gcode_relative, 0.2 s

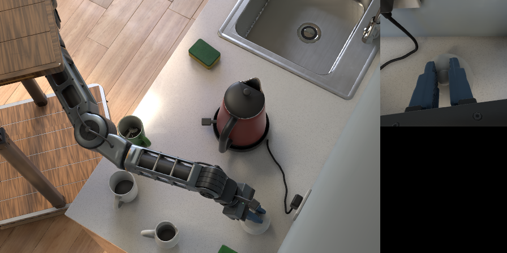R 796 -706 102, 53 -37 -76, -56 -83 1, 19. Camera 562 -1035 1777, 6 36 -93, 97 -25 -3

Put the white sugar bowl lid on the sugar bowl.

G91 G1 X0.2 Y0.7 Z0.4 A0.0 B0.0 C0.0 S0.0
